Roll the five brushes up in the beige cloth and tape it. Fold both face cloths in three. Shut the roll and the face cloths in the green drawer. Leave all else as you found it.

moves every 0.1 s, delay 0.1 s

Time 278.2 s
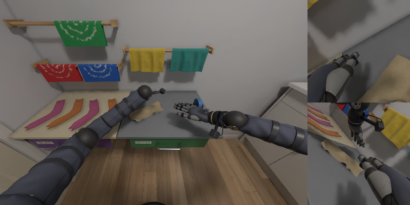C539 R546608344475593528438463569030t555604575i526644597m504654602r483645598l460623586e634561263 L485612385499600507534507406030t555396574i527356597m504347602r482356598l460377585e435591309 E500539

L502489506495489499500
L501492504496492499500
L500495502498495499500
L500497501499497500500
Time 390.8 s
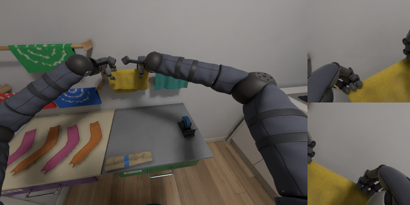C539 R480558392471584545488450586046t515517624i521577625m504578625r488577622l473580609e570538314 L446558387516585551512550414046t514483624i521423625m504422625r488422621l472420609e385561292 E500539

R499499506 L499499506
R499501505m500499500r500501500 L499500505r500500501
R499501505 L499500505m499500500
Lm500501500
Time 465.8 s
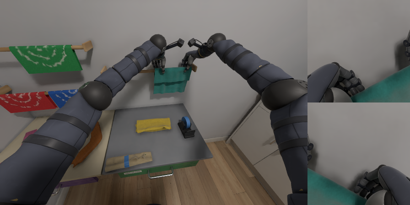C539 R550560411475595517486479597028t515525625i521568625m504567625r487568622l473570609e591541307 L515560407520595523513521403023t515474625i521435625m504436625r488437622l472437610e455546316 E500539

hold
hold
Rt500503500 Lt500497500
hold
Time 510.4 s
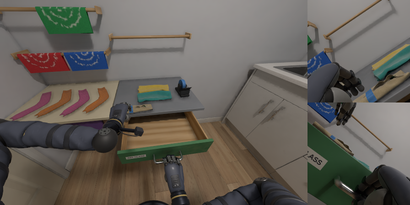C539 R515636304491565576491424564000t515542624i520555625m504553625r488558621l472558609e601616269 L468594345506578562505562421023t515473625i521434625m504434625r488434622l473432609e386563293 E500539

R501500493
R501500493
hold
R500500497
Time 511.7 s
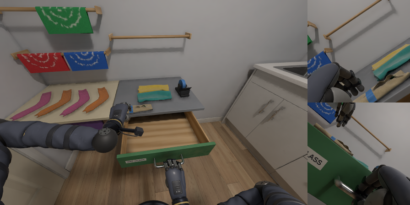C539 R516636299491565576491424564000t514542624i520555625m505553625r487558621l471558609e601617266 L468594345506578562505562421023t515473625i521434625m504434625r488434622l473432609e386563293 E500539

hold
hold
R500500496t502518493i500491497l501494499
R501500494
R501500492e502504489
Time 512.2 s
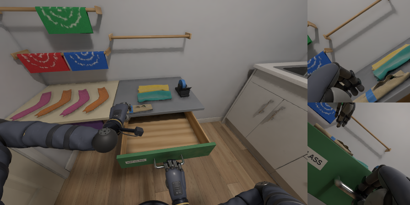C539 R516636298491565576491424564000t515542624i521555625m505553625r487558621l471558610e601617266 L468594345506578562505562421023t515473625i521434625m504434625r488434622l473432609e386563293 E500539

R501500492e502505486
hold
hold
hold
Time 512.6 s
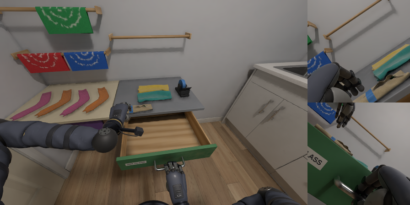C539 R516636296491565576491424564000t515542624i521554625m505552625r487558621l472557610e602618262 L468594345506578562505562421023t515473625i521434625m504434625r488434622l473432609e386563293 E500539

R500500496m500497499l502494498
R500500494
R501500493
R501500493
R500500495
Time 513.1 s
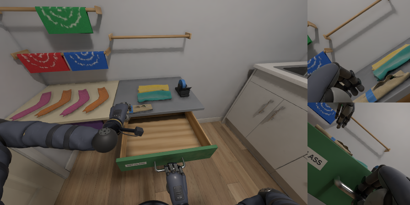C539 R516636294491565576491424564000t515542624i521555625m504553626r487558621l472557610e602618261 L468594345506578562505562421023t515473625i521434625m504434625r488434622l473432609e386563293 E500539

hold
hold
R500500496
R500500494
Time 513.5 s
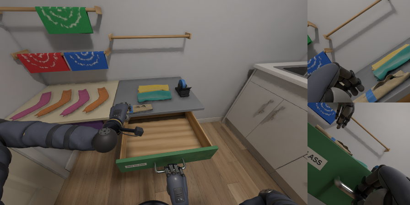C539 R516636294491565576491424564000t515542624i521555625m504553626r487558621l472557610e602619261 L468594345506578562505562421023t515473625i521434625m504434625r488434622l473432609e386563293 E500539

R501500492
R501500493e501503490
R500500495e501502491
hold
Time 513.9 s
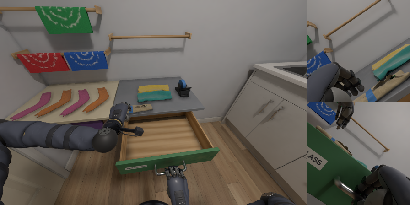C539 R517636291491565576491424564000t515542624i521555625m504553626r487558621l472557610e602619258 L468594345506578562505562421023t515473625i521434625m504434625r488434622l473432609e386563293 E500539

hold
hold
R500500496
R500500494
R501500492
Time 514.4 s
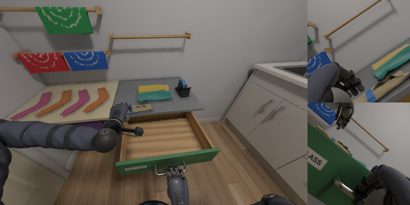C539 R517636291491565576491424564000t515542624i521555625m504553626r487558621l472557610e602619257 L468594345506578562505561421023t515473625i521434625m504434625r488434622l473432609e386563293 E500539

R501500493
R500500495
hold
hold
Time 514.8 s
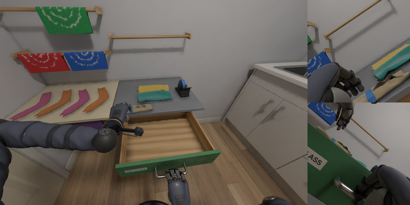C539 R517636289491565576491424564000t515542624i521555625m504553626r487558621l472557610e602620256 L468594345506578562505562421023t515473625i521434625m504434625r488434622l473432609e386563293 E500539

R500500496
R500500494e501503490
R501500492t503518493r501496499e502503486
R501500492e502502487
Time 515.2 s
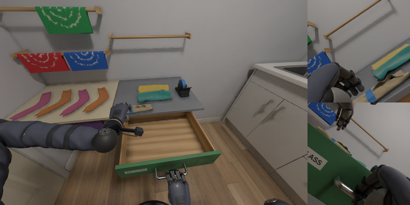C539 R517636287491565576491424564000t515542624i521555625m504553626r487558621l472557610e603620253 L468594345506578562505561421023t515473625i521434625m504434625r488434622l473432609e386563293 E500539

Re501501492
hold
hold
R500500496
R500500494
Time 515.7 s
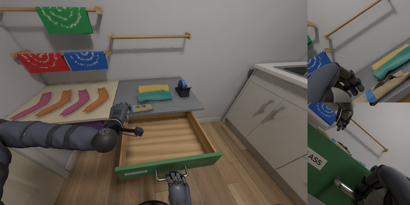C539 R517636286491565576491424564000t515542624i521555625m504552626r488557622l472557609e603621251 L468594345506578562505562421023t515473625i521434625m504434625r488434622l473432609e386563293 E500539

R500501492
R500500490
Rt502516494i499489496r500494498
R500500491t502521491m500493496r500496498l501496499
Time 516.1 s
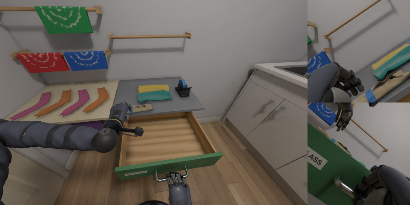C539 R517636285491564576491424564000t515543624i521556626m504554626r488559622l472558610e603621250 L468595345506579562505561421023t515473625i521434625m504434625r488434622l473432609e386563292 E500539

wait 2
R501499489
R501499486500501502500
R501499483
R501498480
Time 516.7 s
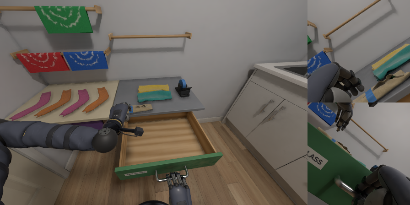C539 R518636284491564576491423564000t515544624i521559627m504556627r487562623l472561610e604621249 L468595345506579561505561421023t515473625i521434625m504434625r488434622l473432609e386563292 E500539

R502498478
R502498478e500503484
R501497478500501502500
Ri499481493r501491497l501493498
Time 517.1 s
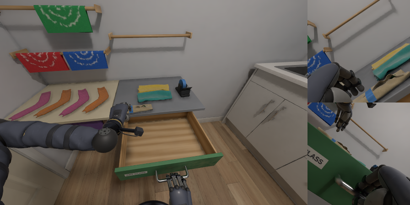C539 R518637282491565576491424564001t515547623i521564628m503561629r487566624l472563611e604621246 L468595345506579561505561421023t515473625i521434625m504434625r488434622l473432609e386563291 E500539

hold
hold
R501497484
R501497488
R500497494t502516492r501489496l501494498
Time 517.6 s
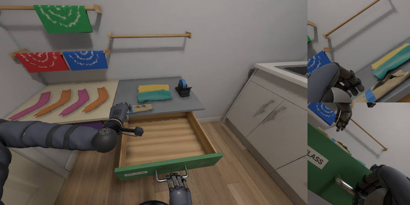C539 R518637283490565575492424564002t515547623i521565628m503562629r487567625l471563610e604621247 L468595345506579561505561421023t515473625i521434625m504434625r488434622l473432609e386563292 E500539

R499497499
R499498502
R499498503i499485495m501490495r501493497l501497500
Rt503520491i499488496m501493496r501496498l501499500
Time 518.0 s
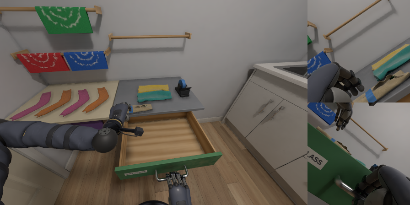C539 R517636286491565576492424564000t515544624i521558626m504556627r487561623l472560609e603621249 L468594345506578562505562421023t515473625i521434625m504434625r488434622l473432609e386563293 E500539

hold
Rm500495498r500498499l500498500
hold
Rt502517493i500493497m500497498r500499500l500499500
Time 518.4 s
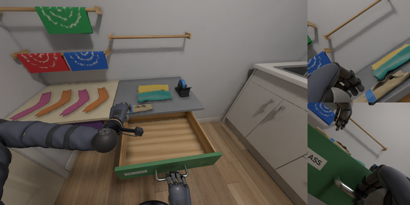C539 R517636286491564576493424564000t515543624i520557625m504555626r487561622l472560610e603621249 L468594345506578562505562421023t515473625i521434625m504434625r488434622l473432609e386563293 E500539

Rt501506498i500498499m500499499
Rt500499500i500501500m501501500r500501500l500501500
Rt500498500i500502500m501502500r500502500l500502500
Rt500498500i500503500m500503500r500504500l501503500
Rt501497499i500504500m500504499r500505500l500505500
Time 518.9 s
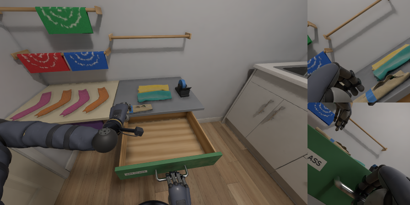C539 R517636286490564576493423564003t514540624i521559625m505557626r487563622l472562610e603621249 L468594345506578562505562421023t515473625i521434625m504434625r488434622l473432609e386563293 E500539

Rt501486499i500511500m500511499r500509499l500511500
Rt500484500m500511499r500509499l500508500
Rt500488501i500505500r500504500
Rt500496501r500498500
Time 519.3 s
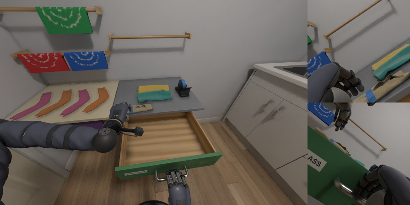C539 R517636286490564576493423564027t515527624i521569625m504568625r487572621l472572610e603621249 L468594345506578562505562421023t515473625i521434625m504434625r488434622l473432609e386563293 E500539

Rr500497500
hold
hold
Re502500494
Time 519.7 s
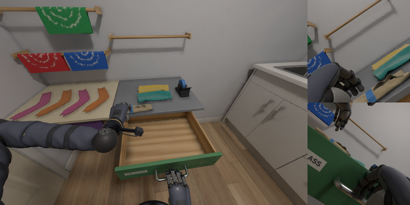C539 R517636286490564576493423564029t515525625i521569625m504569625r487570622l473572610e603621249 L468594345506578562505562421023t515473625i521434625m504434625r488434622l473432609e386563293 E500539

Re505501478
R500500500e506501465
Re504500461
Re502499461
